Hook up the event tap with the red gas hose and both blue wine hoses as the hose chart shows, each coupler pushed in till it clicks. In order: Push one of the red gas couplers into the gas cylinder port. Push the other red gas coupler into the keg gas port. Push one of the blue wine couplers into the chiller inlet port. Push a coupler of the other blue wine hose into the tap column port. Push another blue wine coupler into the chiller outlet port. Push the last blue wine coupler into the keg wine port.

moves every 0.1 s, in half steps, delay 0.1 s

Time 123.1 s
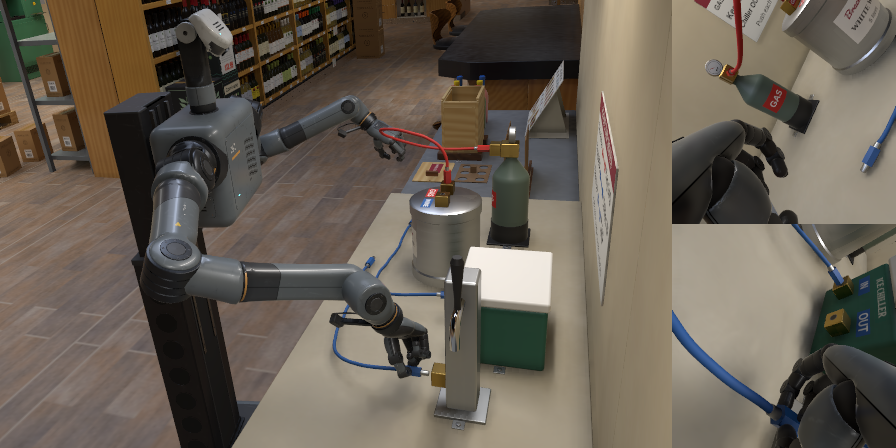C525 R522704495518592464554521582002t516532606i525559609m506541578r486542556e421623475 L533670723532593517426513565018t517478608i526430609m506456575r487460566e418651713

R504500502498498498500
R506498500
R510498498
R510500498
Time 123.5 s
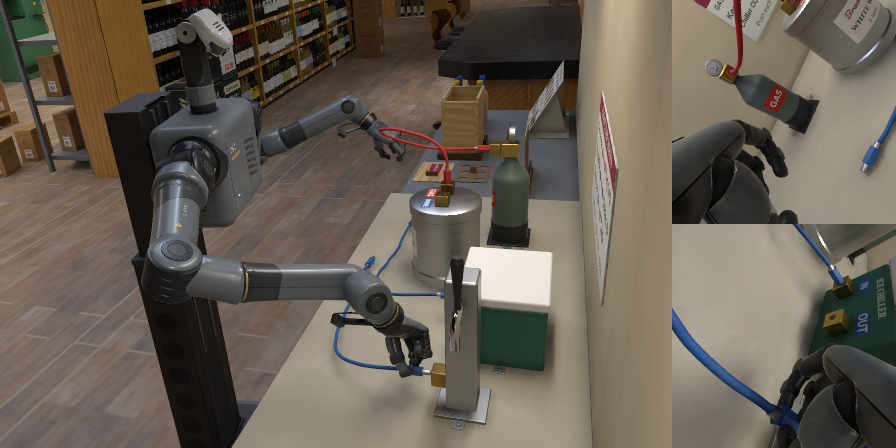C525 R524704495519591464553521582002t516532606i525559609m506541578r486542556e422624475 L533670723532593517426513565018t517478608i526430609m506456575r487460566e418651713

R510500496
R510498496
R512496495500500498500
hold
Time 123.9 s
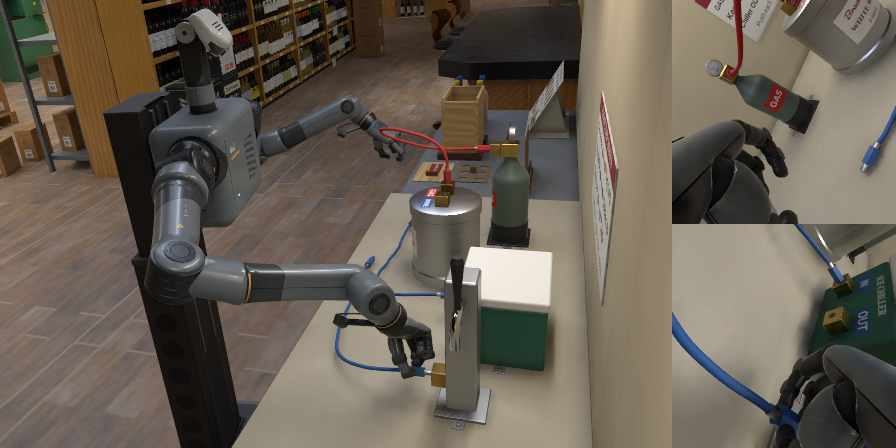C525 R524704495519591464553522582002t516531606i525559609m506541578r486542556e422624475 L533670723532593517426513565018t517478608i526430609m506456575r487460566e419651713

hold
R502496498
R496496500
R492498500
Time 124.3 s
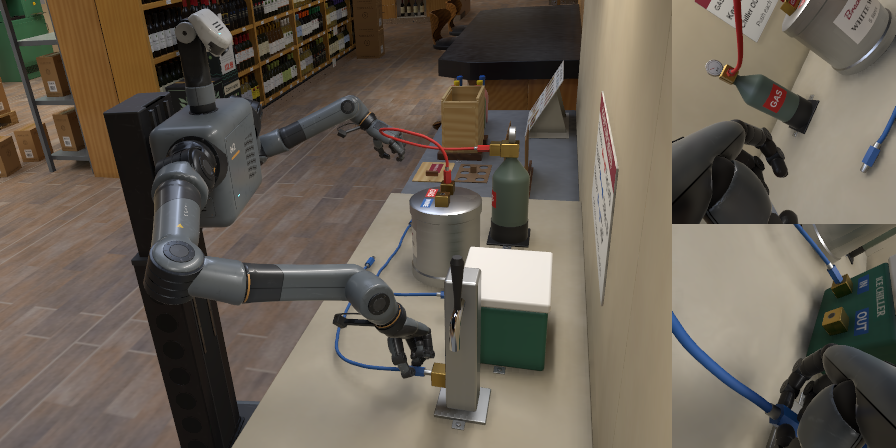C525 R524704495520591464553521582002t516531606i525559609m506541578r486542556e422624475 L533670723532593517426513565018t517478608i526430609m506456575r487460566e418651713

R488500503
hold
hold
hold
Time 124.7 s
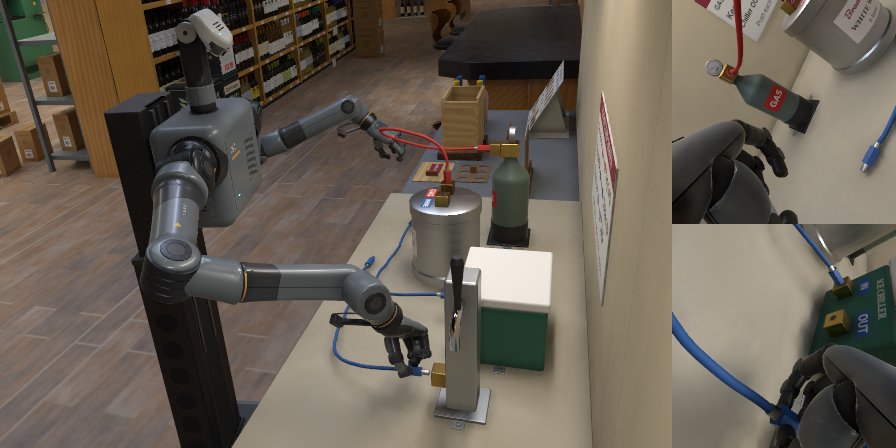C525 R522704495520591464553521582002t516532606i525559609m506541578r486542556e421623475 L533670723532593517425513565018t517478608i526430609m506456575r487460566e418651713

hold
R500498500502498502500
R502494500502496504500
R506494498500496504500
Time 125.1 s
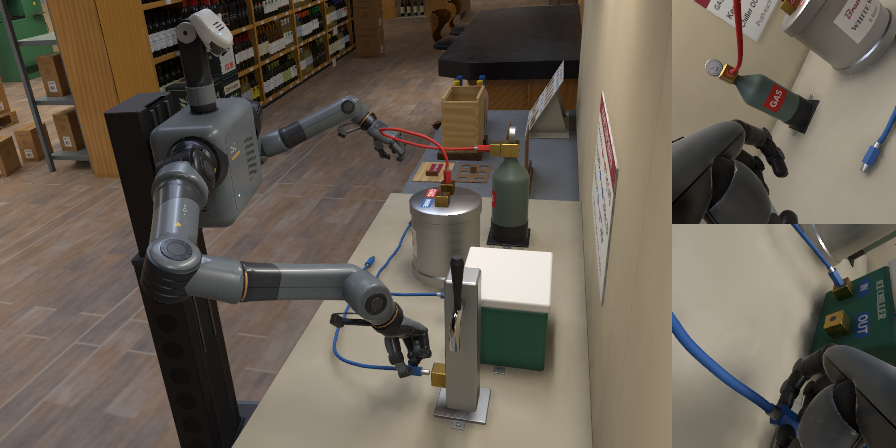C525 R523703495519592465552521583002t516532606i525559609m506541578r486542556e421623475 L533670723532593517426513565018t517478608i526430609m506456575r487460566e418651713

R508500496
R510500496
R510500498
R510498498
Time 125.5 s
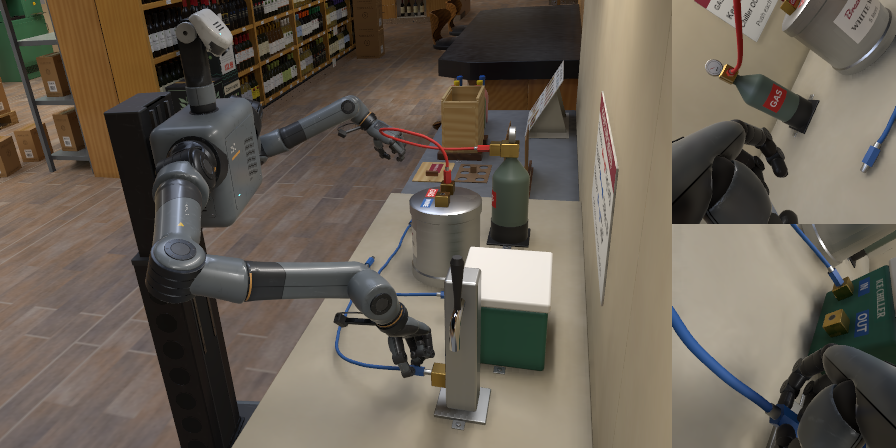C525 R524703494518592465551522583002t517531606i525559609m506541578r486542556e423624475 L533670723532593517426513565018t517478608i526430609m506456575r487460566e419651713

R512498495
hold
hold
hold
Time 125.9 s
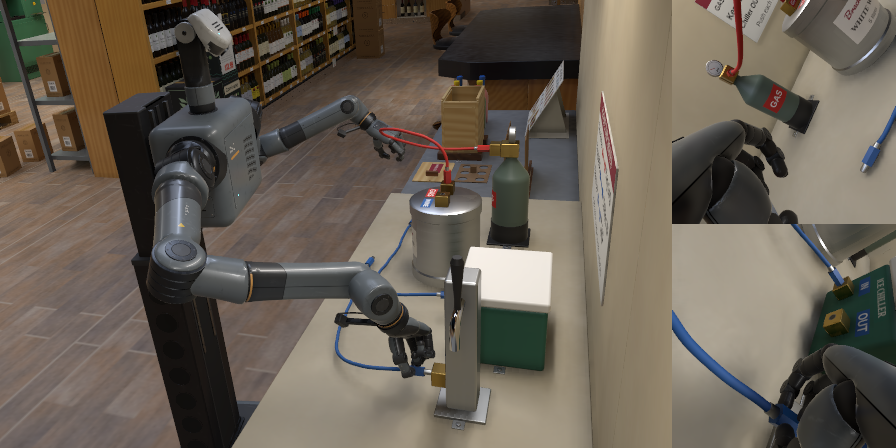C525 R524703494518592465551522583002t517531606i525559609m506541578r486542556e423624475 L533670723532593517426513565018t517478608i526430609m506456575r487460566e419651713

R504496498
R496496500
R492498500
R490500502
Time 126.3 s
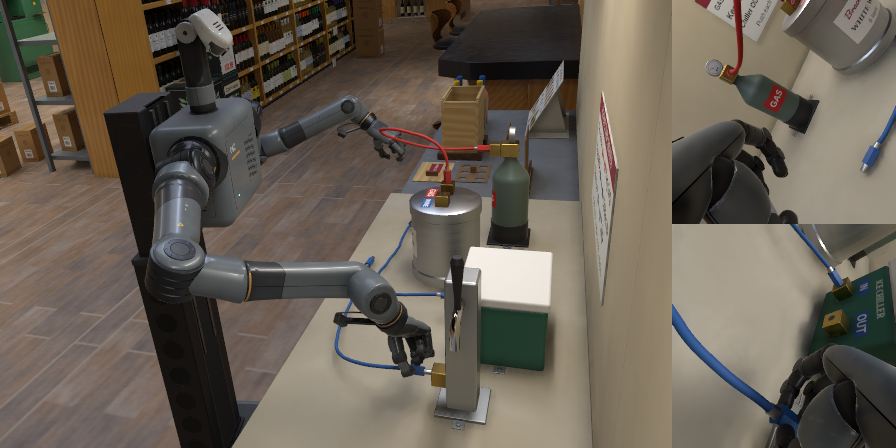C525 R524703495518592465551522583002t516531606i525559609m506541578r486542556e422623475 L533670723532593517425513565018t517478608i526430609m506456575r487460566e418651713

hold
R496498502
hold
hold
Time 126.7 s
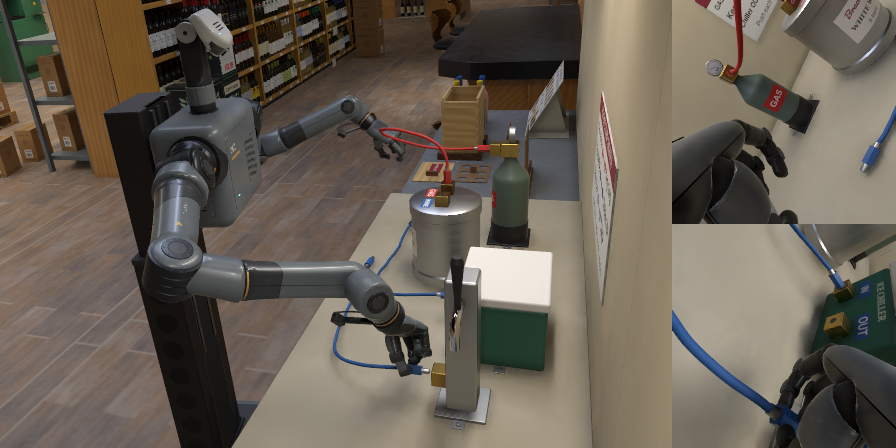C525 R523703495518592465551522583002t516532606i525559609m506541578r486542556e422623475 L533670723532593517425513565018t517478608i526430609m506456575r487460566e418651713

hold
R500506498
R502510498500498500500
R506506498
R508502498
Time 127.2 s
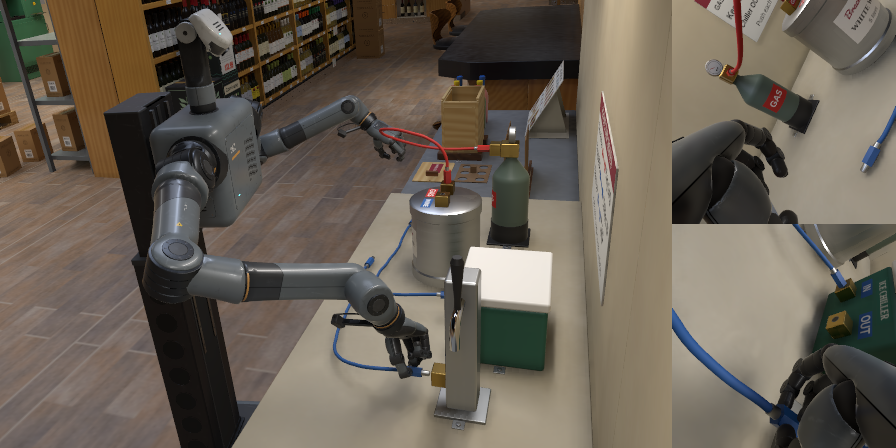C525 R523704495519592465550522584002t516532606i525559609m506541578r486542556e422624475 L533670723532593517426513565018t517478608i526430609m506456575r487460566e418651713

R510500498
R510500498
R508498496
R506500496
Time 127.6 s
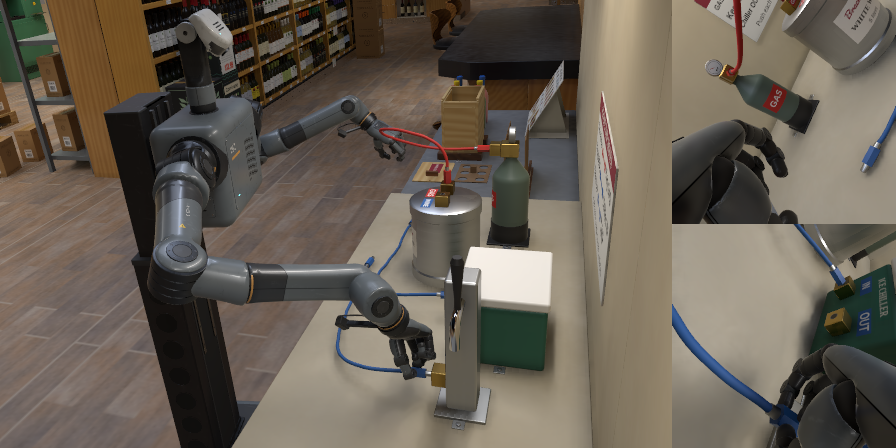C525 R525704494519592465550522584002t516532606i525559609m506541578r486542556e423625476 L533670723532593517426513565018t517478608i526430609m506456575r487460566e418651713

hold
hold
R504498498
hold
Rt501502500i499492495m500503497r500498510
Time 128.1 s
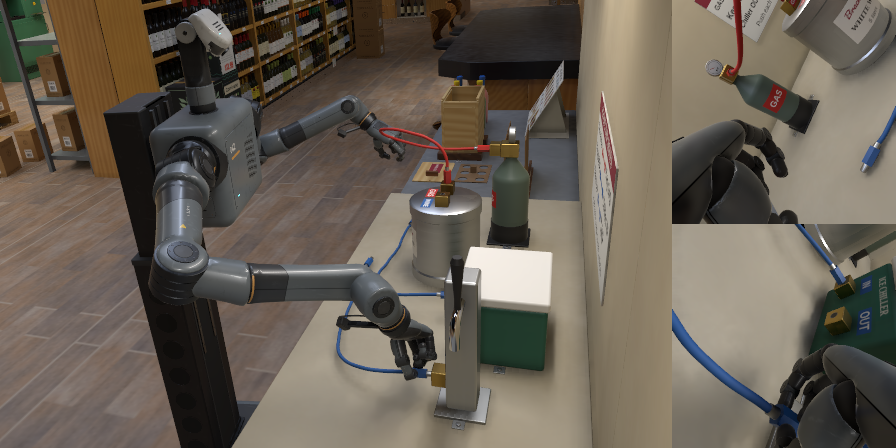C525 R525704494519592465550522584002t516532606i525559609m506541578r486542556e424625476 L533670723532593517426513565018t517478608i526430609m506456575r487460566e418651713

Rt502510497i499489494m500502496r500498508
Rt504518493i499483489m500500495r500499504
R512498495t504522490i498481487m500500497r500500497
R518496495i498480487m500500497r500500497
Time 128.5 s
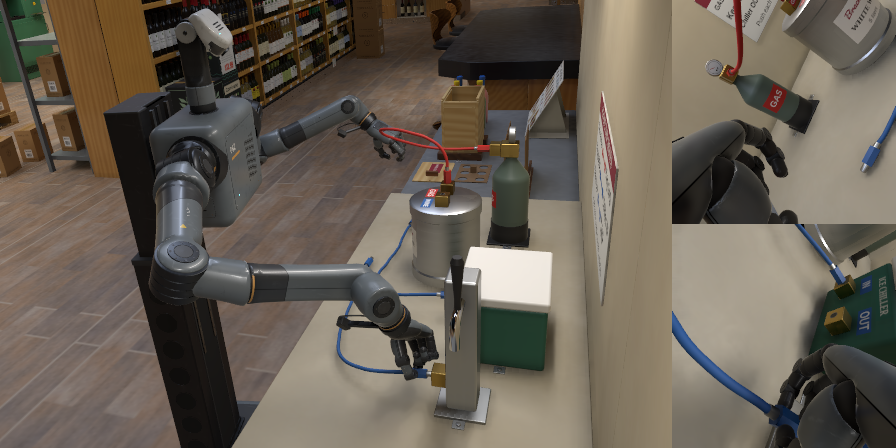C525 R525704494518592465550522584002t517532607i525559609m506542573r487541562e424625476 L533670723532593517426513565018t517478608i526430609m506456575r487460566e419651713

R522494493m500500497r500500497
R524494493i498480486m500500497r500501497
R526496491m500500497
R528496491
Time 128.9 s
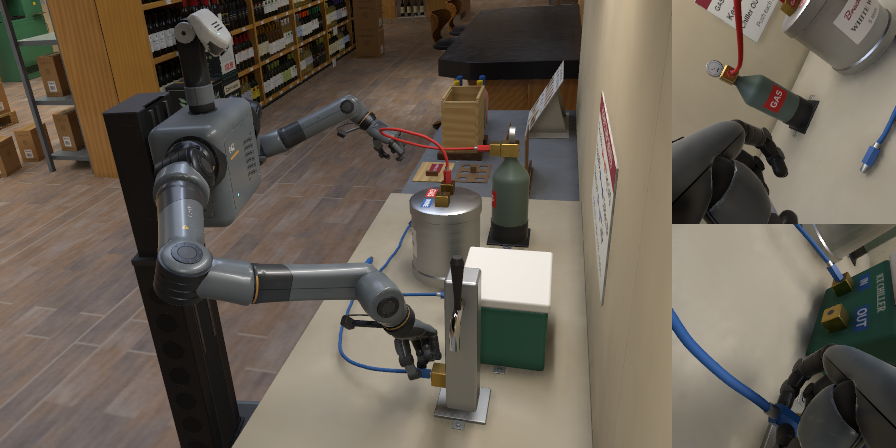C525 R527704493518592465550522584002t517532606i525559610m506542570r487541559e426626476 L532670723532593517426513565018t517478608i526430609m506456575r487460566e419651713

R526496493m500500497r500501498 L504502500
R526496493
Rm500500497r500501499
hold
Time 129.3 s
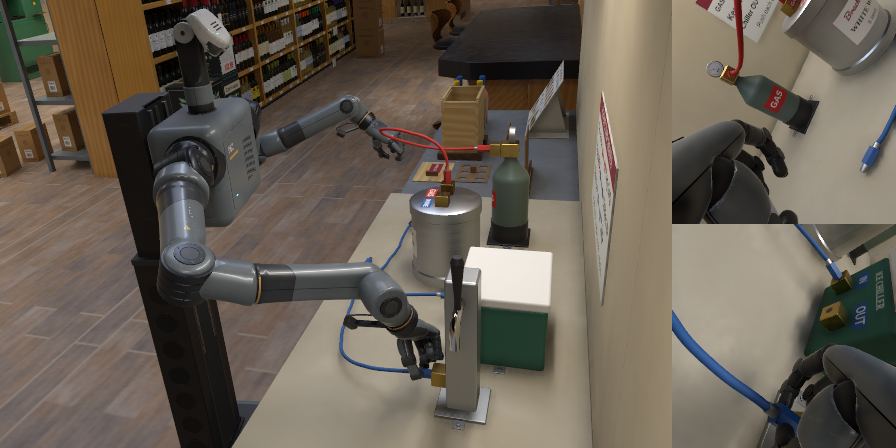C525 R528704493518592465550522584002t518532606i525559610m506543567r486542557e427627477 L532669723532593517426514566018t517478608i526430609m506456575r487460566e419651713

hold
R512496495m500501499
R500498500
R494498502
R492498502m500501499 L502500498
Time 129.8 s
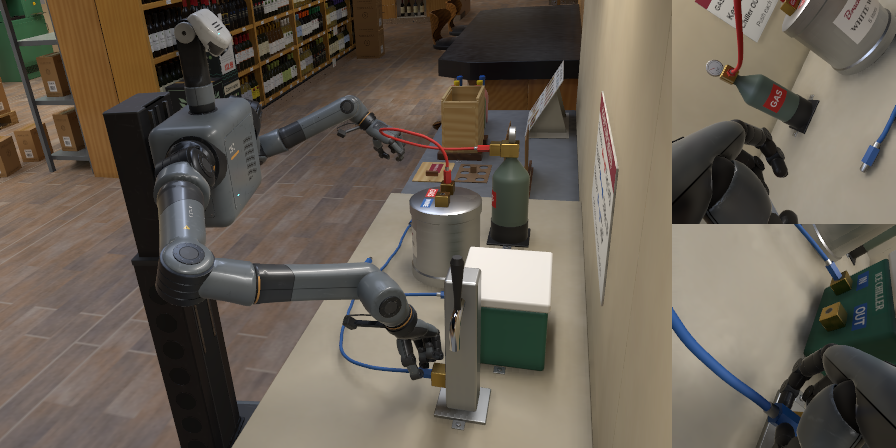C525 R528704493519592465550522584003t517532606i525559610m506543565r486543557e426626476 L533670723532593517425513565018t517478608i526430609m506456575r487460566e418651713

R492500504
R494500502 L500500500
R494500502 L500500500
hold
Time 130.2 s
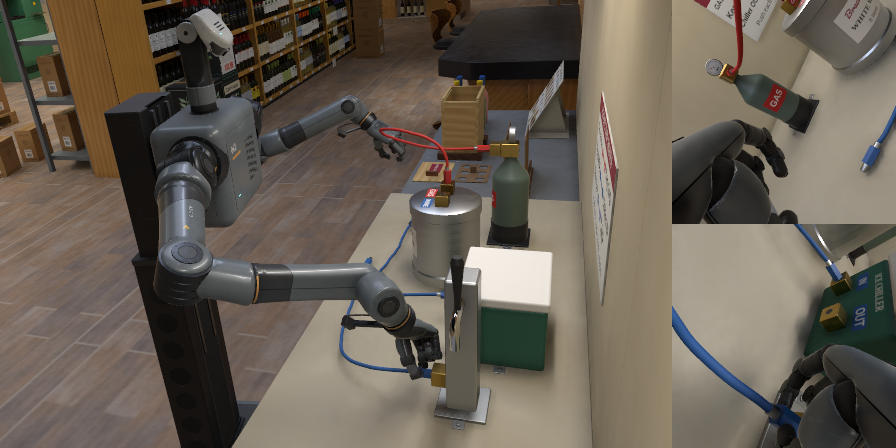C525 R528704493519592465550522584003t516532607i525559610m506544564r486543557e425625476 L533670723532593517425513565018t517478608i526430609m506456575r487460566e418651713

R498498500500500500500 B500500500
hold
hold
L500500500
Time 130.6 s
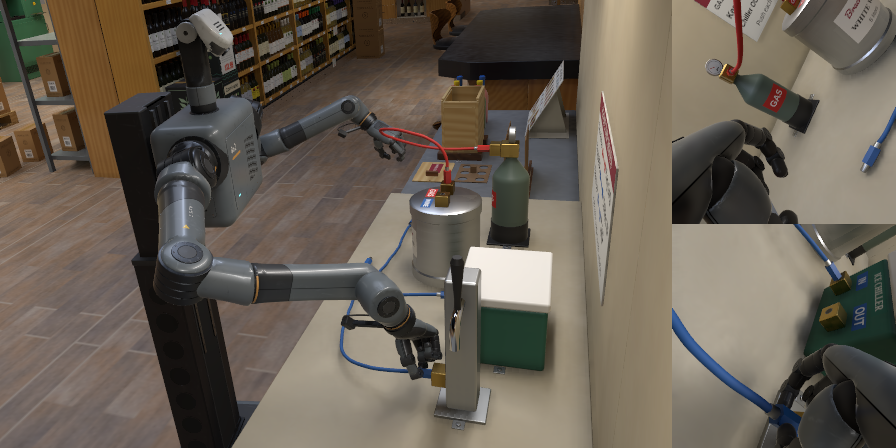C525 R527704493519592465551522584003t516533607i525559610m506544564r486543557e425625476 L533670723532593517425513565018t517478608i526430609m506456575r487460566e418651713

Rt505517492i499481488m500501500 L500500498
Rt502507497i499492495 L497510482
Rt500499500i500501500m500499500 L494524460498496502500
R490482504m500499500 L495540438498488508500
R480462507t500498500i500502500 L499552420499480512500
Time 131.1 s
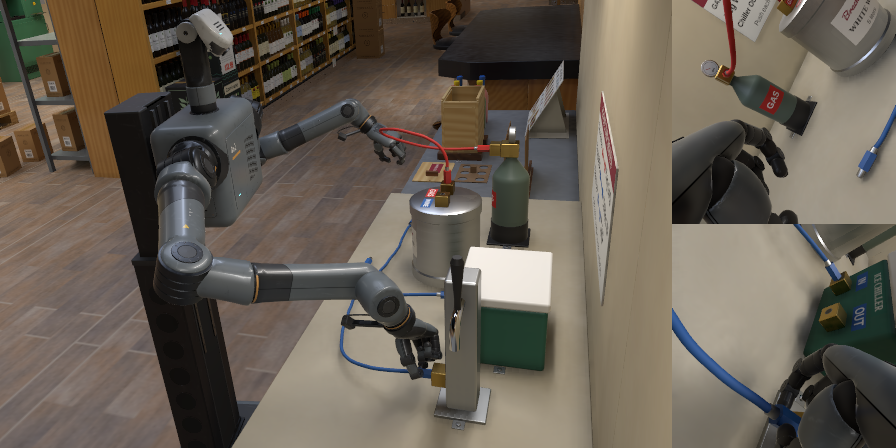C525 R527704493519592465551522584004t516532607i525560610m506545564r486543557e425625476 L532673718531594517424513564018t517478608i526430609m506456575r487460566e417652712

R470444489502502500500t500497500i500502500 L498560410497474514500
R459434468502504502500t500495501i501505500m500500501 L498560408497472516500
R454436448504510504500t501490502i501510499m500500505r500499505 L496556408499472514500
R457442436506516504500t501493502i501508499m500499507 L490554406501472512500e510544452
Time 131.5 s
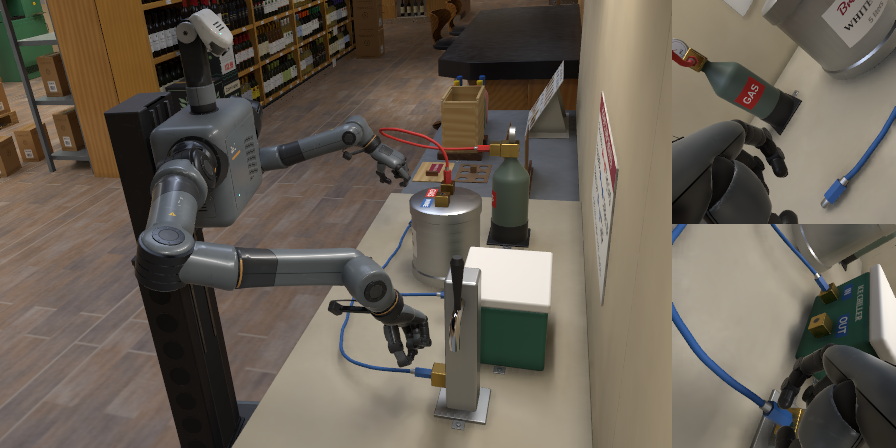C525 R520691489518592465552521582009t516528607i525564610m506544564r486543557e416610473 L532687697515597520412504547018t517478608i526430609m506456575r487460566e418660704

R461446428506522502500t501496500m500499507r500499505 L484546405500476508500e504544444
R463446424506526500500i500501499m500500506r500499505 L478544401502478506500
R465446423504528498500t501500499m500501504r500499505 L472538401504480500500
R467446423502530494500m500501503 L466532401504482496500
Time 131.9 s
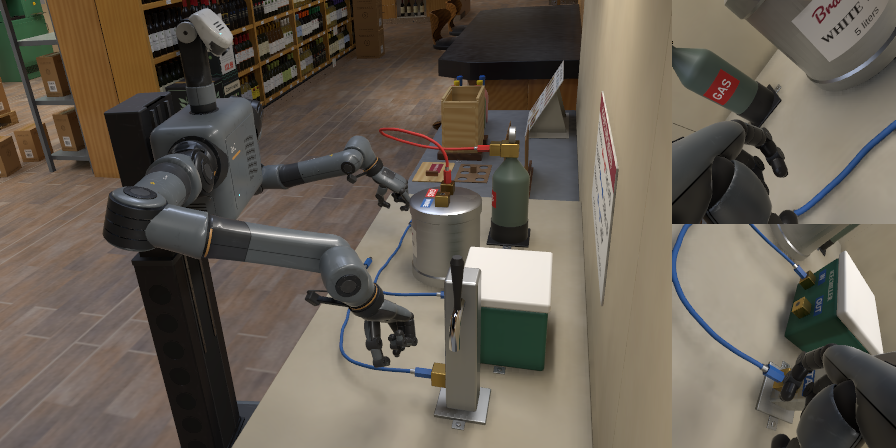C525 R511679473511594467566518573017t517523608i526570609m506543573r487541564e410590475 L528697676506597522404499529018t517478608i526430609m506456575r487460566e417669692

R469446425500530490500 L458524404504488494500
R471444427499530488500 L454518404504492490500
R475448435497526488500 L448514406503494488500
R479454441497522488500 L442508406503496486500
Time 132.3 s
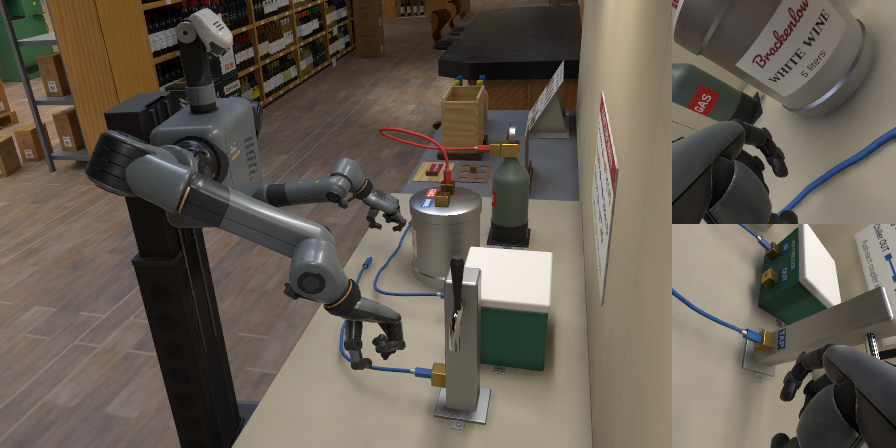C525 R505666457511593464582512556018t517523607i526570609m506544575r487540566e408571483 L518702655509596525402504520018t517478608i526430609m506456575r487460566e408673679

R484468455498516490500 L444500418503500484500
R491482466498510494500 L449496434503502486500e453488482
R495492482 L460498450502502490500
L471502467502500494500
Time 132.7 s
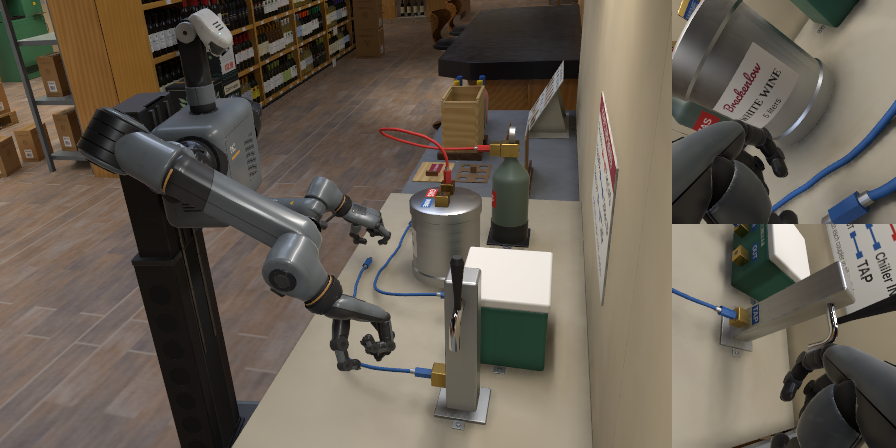C525 R502660447514591461588507547018t517523607i526570609m506544575r487540566e406568485 L507702638520594528403514519018t517478608i526430609m506456575r487460566e397671674

L483502483
hold
R500500500
hold
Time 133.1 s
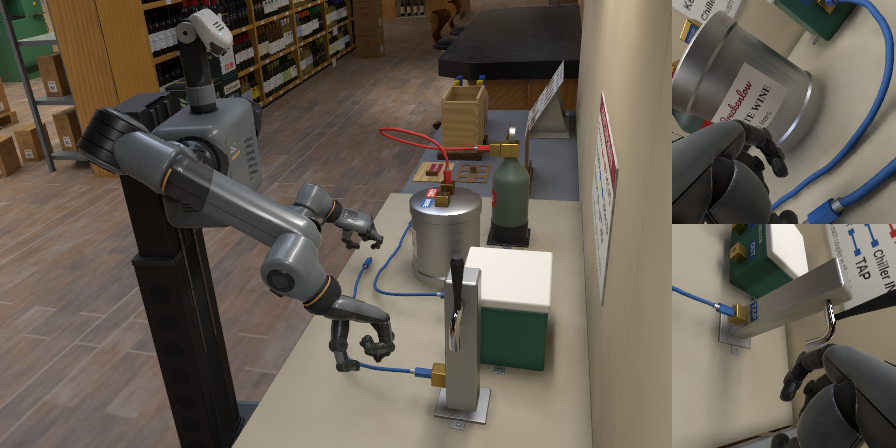C525 R502660447513591461588507547018t517523607i526570609m506544575r487540566e406568485 L504702634521594528403516519018t517478608i526430609m506456575r487460566e396670673

hold
L500500500
L500510500
L502536502
L502556504500498500500
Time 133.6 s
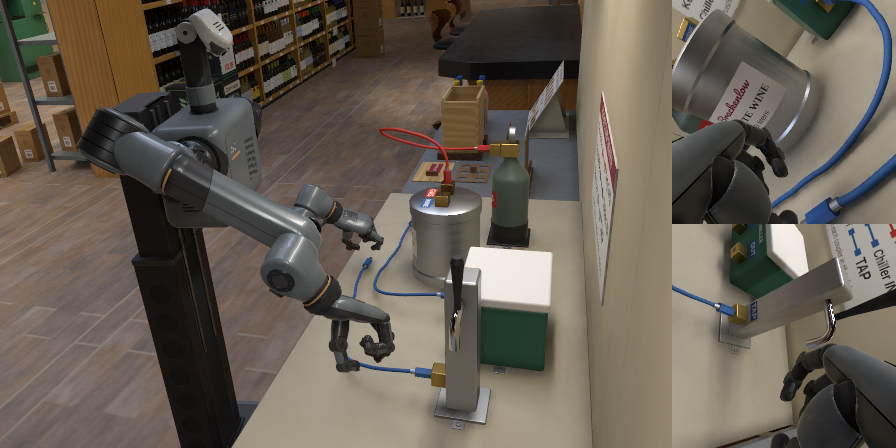C525 R502660447513591461588507547018t517523607i526570609m506544575r487540566e406568485 L504705634521594528403516519018t517478608i526430609m506456575r487460566e396670673

L502560504
L500552502
L500536500
L500520500
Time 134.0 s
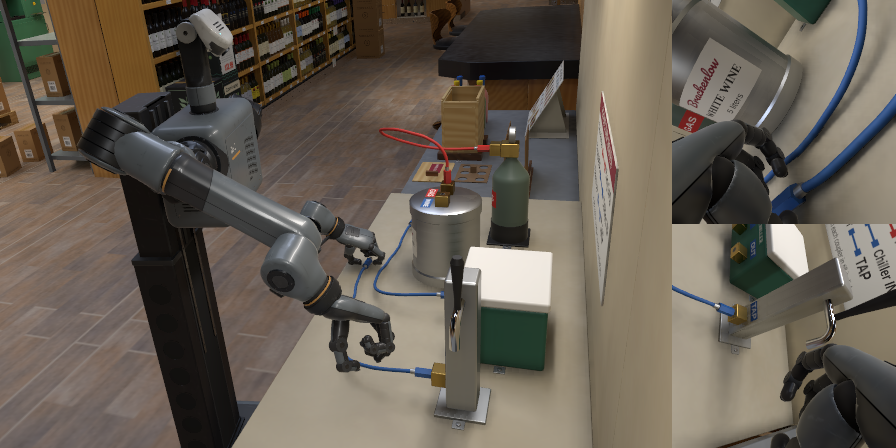C525 R502660447513591461588507547018t517523607i526570609m506544575r487540566e406568485 L505716635521593529403516519018t517478608i526430609m506456575r487460566e395670672

L500508500
hold
hold
Lt501496501i500505500
L500504502
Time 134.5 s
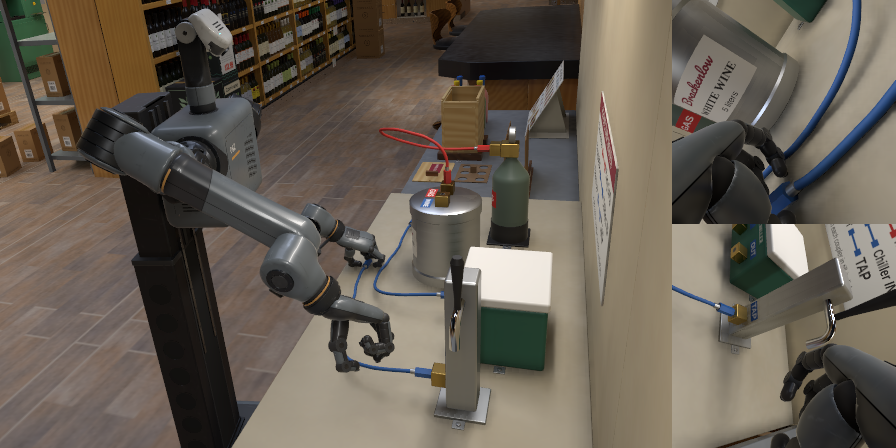C525 R502660447513591461588507547018t517523607i526570609m506544575r487540566e406568485 L505717635521594529403516519017t516477607i526430609m506456575r487460566e395670672

L500502502i500505500
Li500505500
Lt501498500i500505500
L500502500i500505500
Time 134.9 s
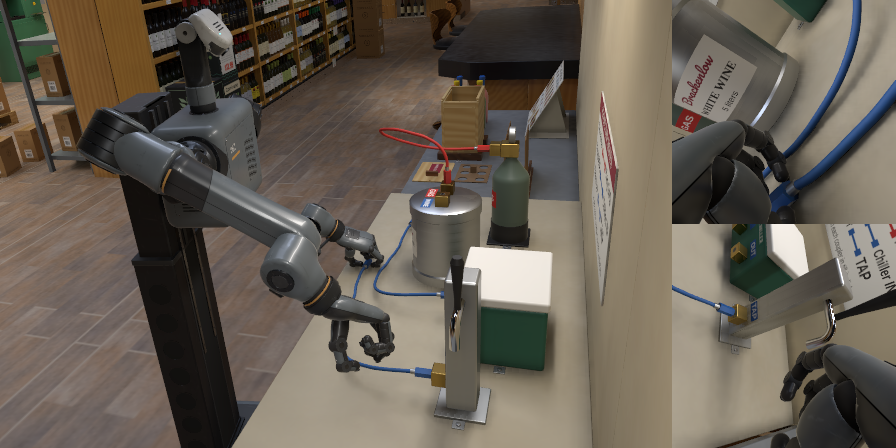C525 R502660447513591461588507547018t517523607i526570609m506544575r487540566e406568485 L505717635521594529403516519011t517473608i525436609m506456575r487460566e395670672

Lt500497500i499505500
Lt500497500i499505499
Lt501495498i500505497m500500499r500500499
Lt502488495i499512492m500500497r500500497
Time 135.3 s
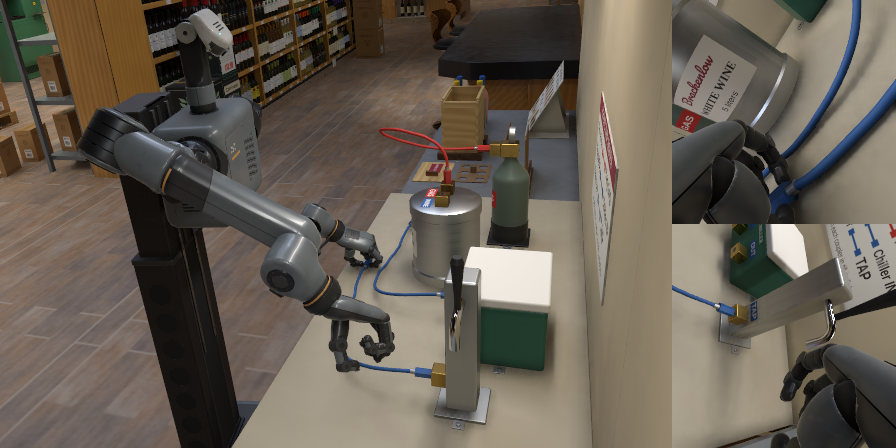C525 R502660447513591461588507547018t517523607i526570609m506544575r487540566e406568485 L505717635521594529403516519007t517472607i525441609m506456575r487460566e395670672

Lt503483492i499516489
Lt502487495i499512493m500500497r500500497
L500502500t502491497i499509496m500500497r500500497
Lt503492498m500500497
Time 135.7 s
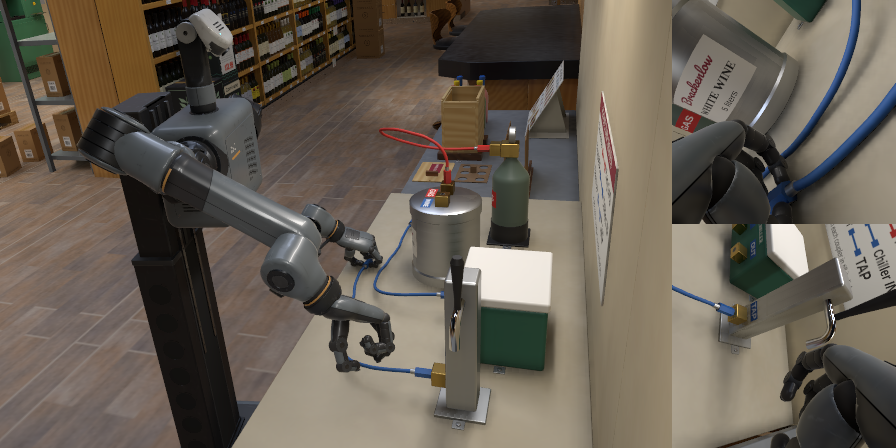C525 R502660447513591461588507547018t517523607i526570609m506544575r487541566e406568485 L505717635521594529403516519004t516470606i525442608m506456572r487460563e395670672

Lt503491497m500500497r500500497
L500504502t504489496i499512494m500500497r500500497
Lt504486494i499514492m500500497
L500504500500500500500t504484493i499515491m500500497r500499497
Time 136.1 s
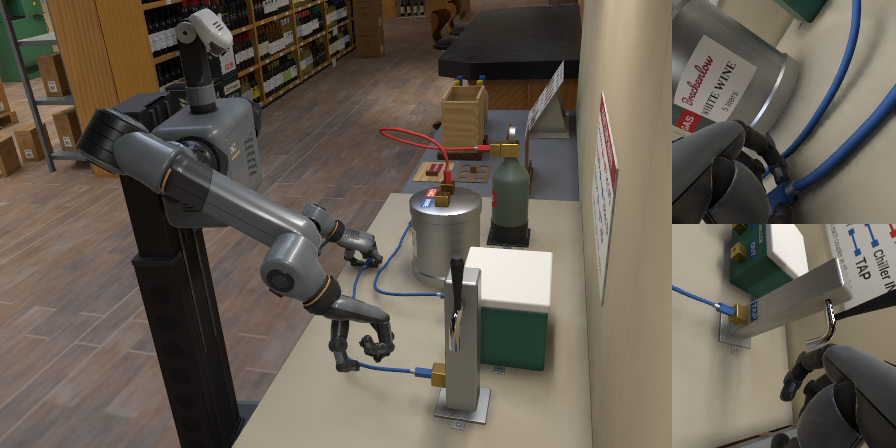C525 R502660447513591461588507547018t517523607i526570609m506544575r487540566e406568485 L505717635521594528403516519004t516470607i525442608m506456567r487460559e395670672

Lt505482492i499517490m500500497
Lt505481491i499518488
L500504502m500499498r500499499
Lm500501505
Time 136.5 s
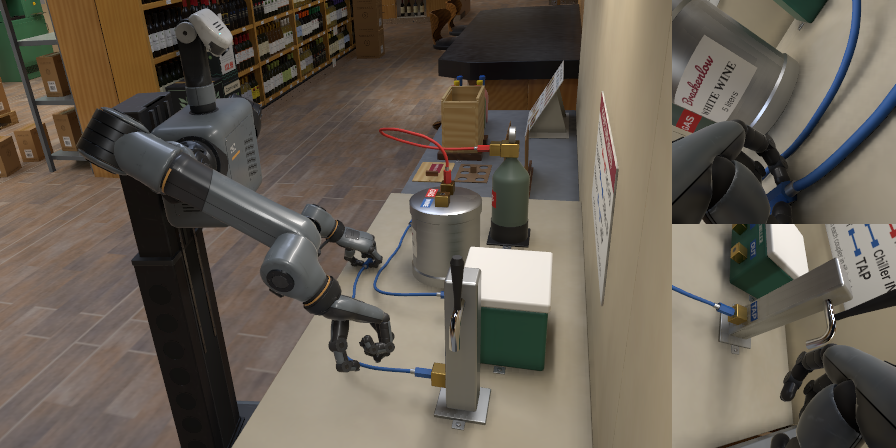C525 R502660447513591461588507547018t517523607i526570609m506544575r487540566e406568485 L505717635521594528403517518004t515469606i525442608m506456564r487458557e395670672

Lm500500507
Lm500500507r500499500
Lm500500506
Lm500501505
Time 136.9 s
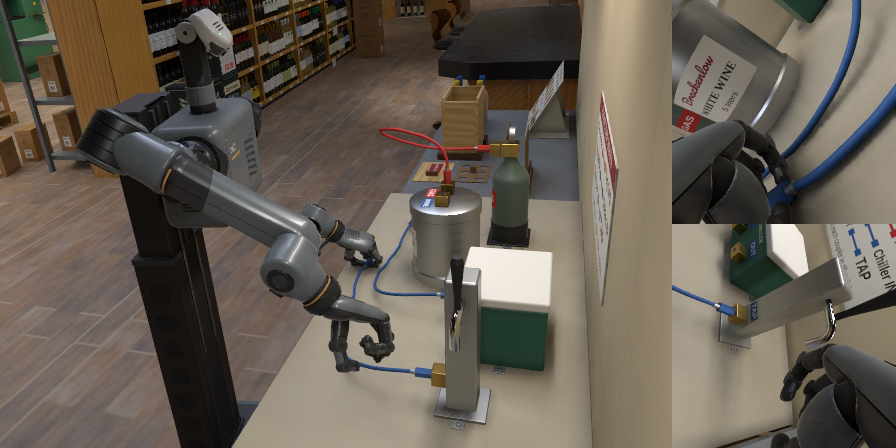C525 R502660447513591461588507547018t517523607i526570609m506544575r487540566e406568485 L505717635521594528403517518003t515469606i525442608m506456572r486457557e395670672

Lm500502504
Lm500502504
hold
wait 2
L500480498500504500500
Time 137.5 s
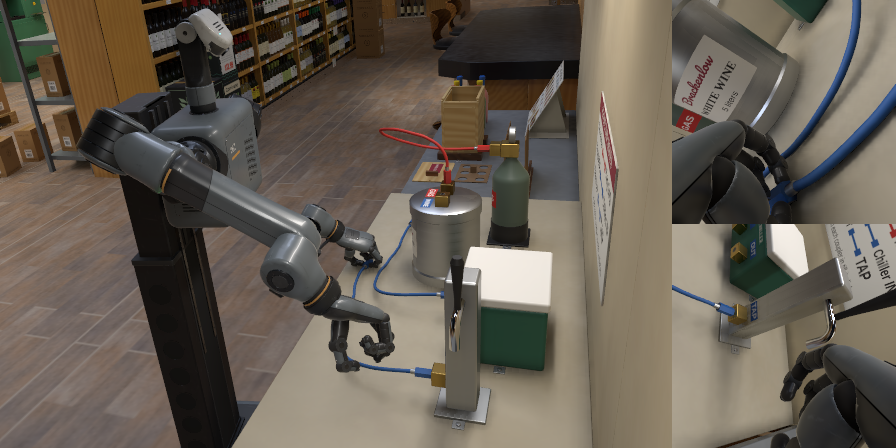C525 R502660447513591461588507547018t517523607i526570609m506544575r487540566e406568485 L505717635521594528403517518002t515469606i525441608m506459578r486457557e395670672

L502452494498508498500
L509432478494518496500
L514426461490528494500
L520438445488534493500
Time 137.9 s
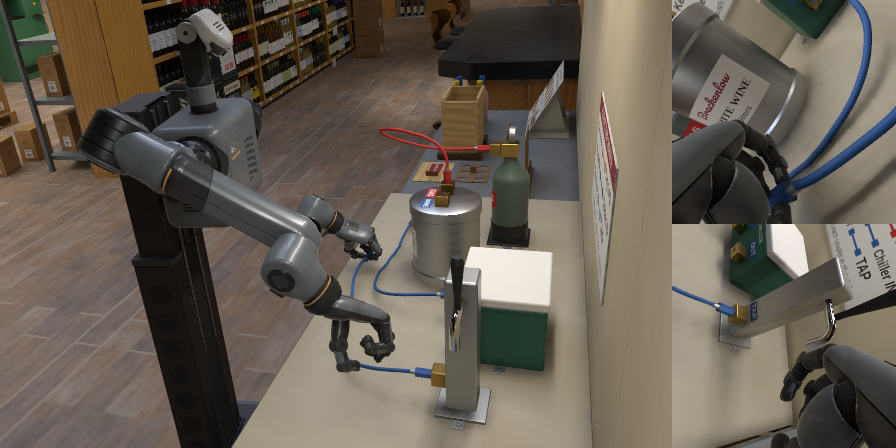C525 R502660447513591461588507547018t517523607i526570609m506544575r487540566e406568485 L506706631526594523406519528002t515469606i525441609m506459578r486457557e397670676

L521456435490534492500
L523472433492534492500
L525482431492534492500
L523490431494534492500
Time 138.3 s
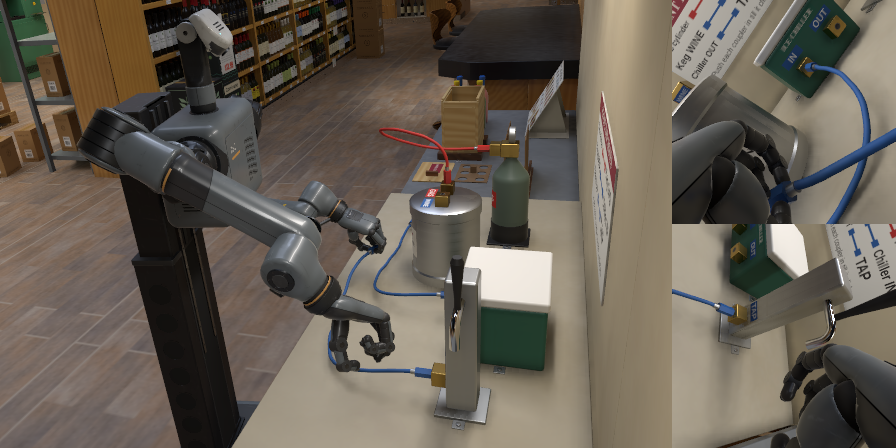C525 R502660447513591461588507547018t517523607i526570609m506544575r487540566e406568485 L511697616536593508417527549002t515469606i525441609m506459578r486457557e408673680

L523492431494536492500
L523494431496536492500
L523496431498536494500
L523498431500536494500
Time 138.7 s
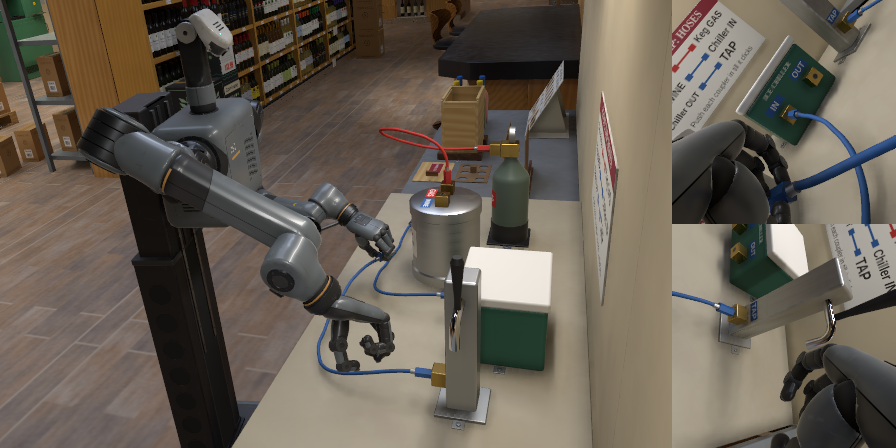C525 R502660447513591461588507547018t517523607i526570609m506544575r487540566e406568485 L517695600542591495435533569002t515469606i525441609m506459578r486457557e424674683

L525496429500536494500
L525494429502534496500
L525492423504536496500
L525490421506536498500
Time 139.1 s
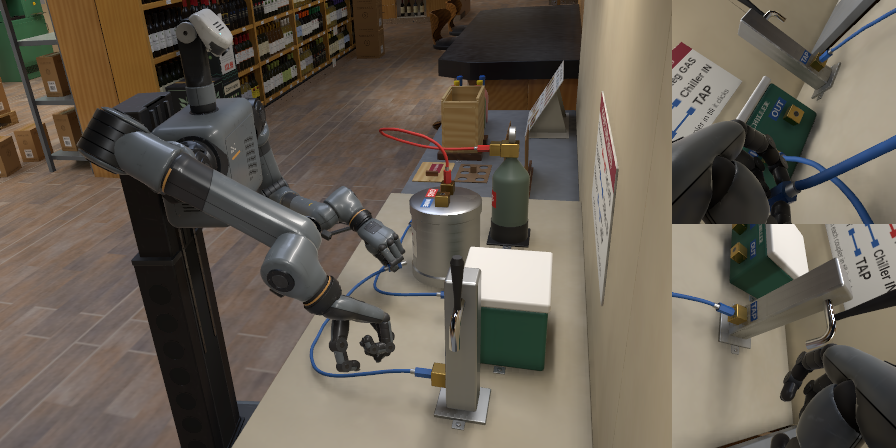C525 R502660447513591461588507547018t517523607i526570609m506544575r487540566e406568485 L521695586543589487454534582002t515468606i525441609m506459578r486457557e439674683

L525486421508534498500
L526480417510534500500
L526474413512534501500
L524464411512534503500
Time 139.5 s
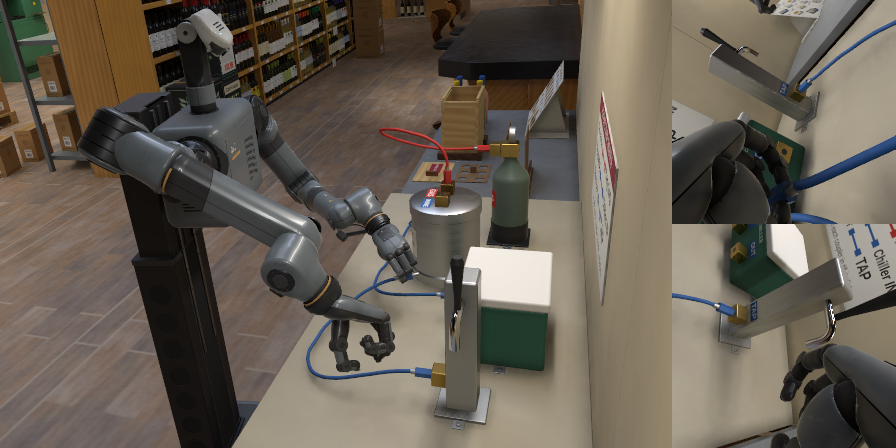C525 R502660447513591461588507547018t517523607i526570609m506544575r487540566e406568485 L528691566540590481482527594002t515468606i525441609m506459578r486457557e469665674

L522456411512532505500
L519454423510524506500
L515456437508518506500
L508470456506512504500
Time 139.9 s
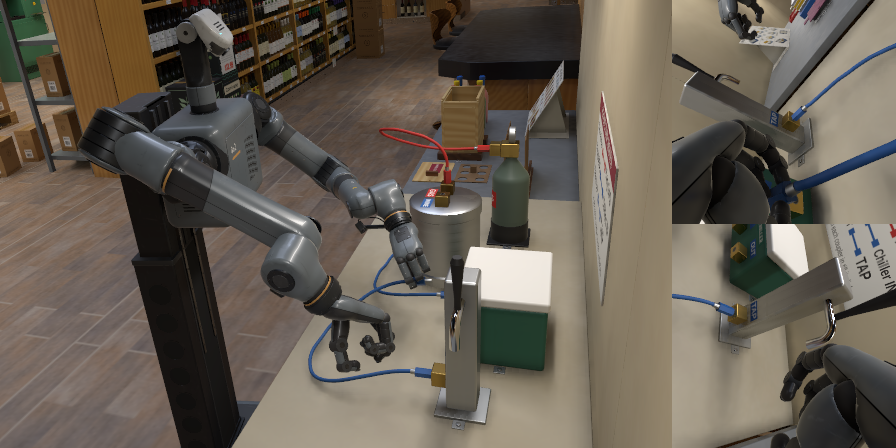C525 R502660447513591461588507547018t517523607i526570609m506544575r487540566e406568485 L532683548533593482502518598002t515468606i525441609m506459578r486457557e487653660

L505482470502506502500
L503494486
L502498496500502500500
hold
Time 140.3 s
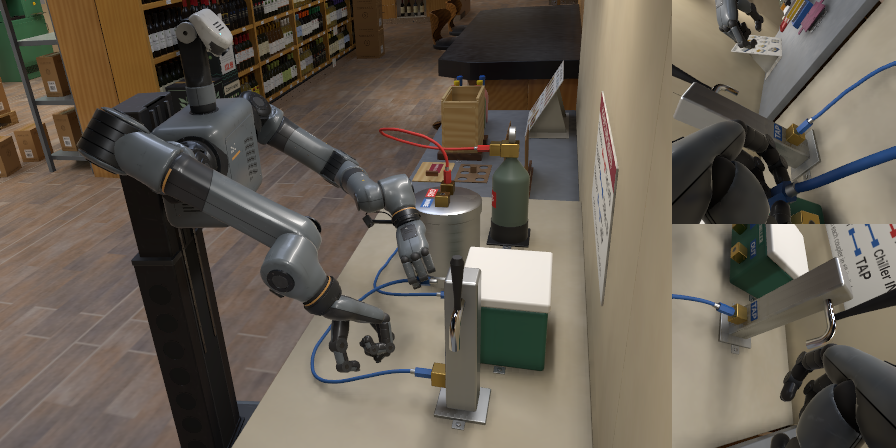C525 R502660447513591461588507547018t517523607i526570609m506544575r487540566e406568485 L533680542530594483506516599001t515468606i525441609m506459578r486457557e490650656

hold
hold
hold
L502520500500498502500
L502544498502496506500
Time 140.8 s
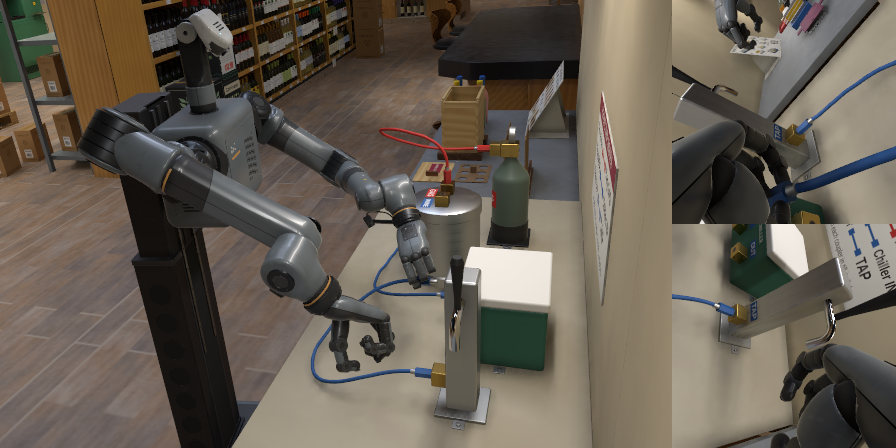C525 R502660447513591461588507547018t517523607i526570609m506544575r487540566e406568485 L533679542531594483507516598001t515468606i525441609m506459578r486457557e490650656

L502566494502496508500
L502576492502496508500
L506570492502496506500
L510558492502496504500
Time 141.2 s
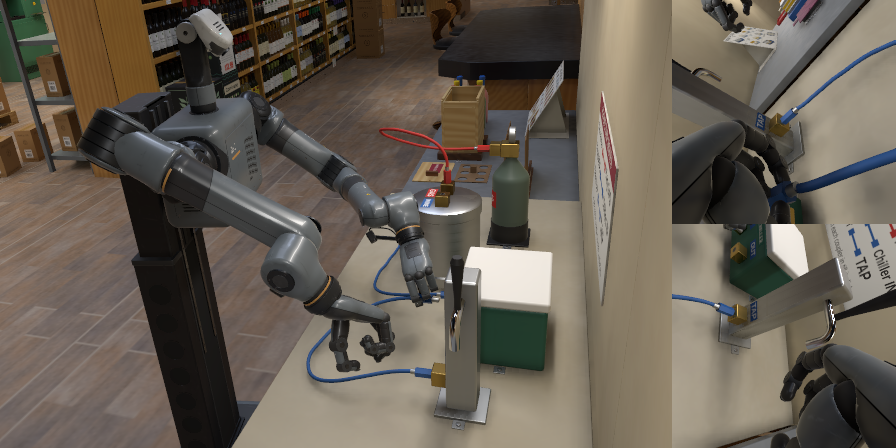C525 R502660447513591461588507547018t517523607i526570609m506544575r487540566e406568485 L534695541525596486503514599001t515468606i525441609m506459578r486457557e487653652

L514542493500498502500
L514526495
L508512498
hold
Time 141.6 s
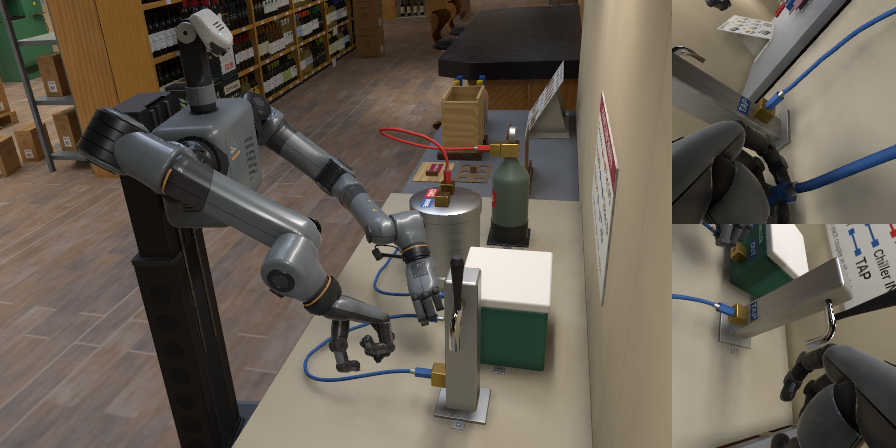C525 R502660447513591461588507547018t517523607i526570609m506544575r487540566e406568485 L537703539524596486501514599001t515468606i525441609m506459578r486457557e486654648

L500500500
hold
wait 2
L502500498
L506500498
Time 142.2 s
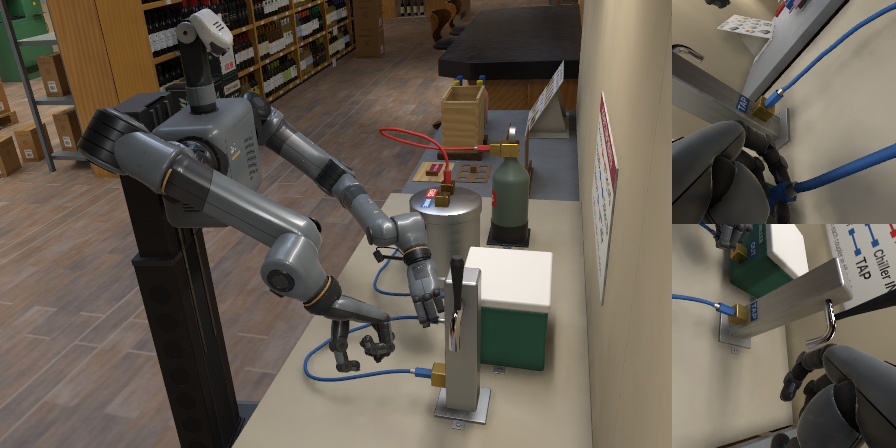C525 R502660447513591461588507547018t517523607i526570609m506544575r487540566e406568485 L537703539524596486501514599001t515468606i525441609m506459578r486457557e486654648

L510500496
L510498496
L510498498
L508498498
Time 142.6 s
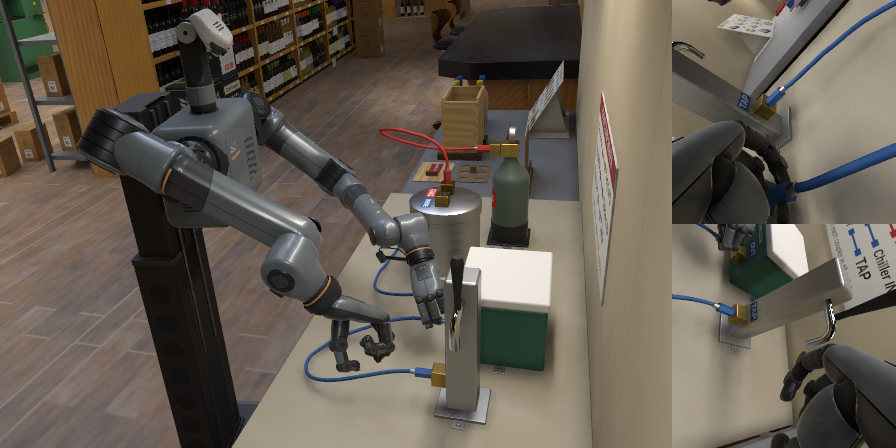C525 R502660447513591461588507547018t517523607i526570609m506544575r487541566e406568485 L539703538524596486501514599001t515468606i525441609m506459578r486457557e487652646

L508498498
hold
hold
hold
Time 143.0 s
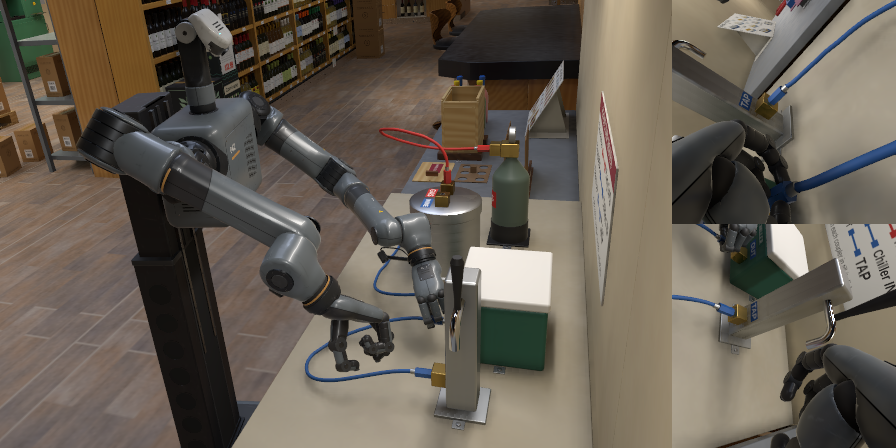C525 R502660447513591461588507547018t517523607i526570609m506544575r487540566e406568485 L539703538524596486501514599001t515468606i525441609m506459578r486457557e487652646

L508500500
L510500500
hold
L506498498
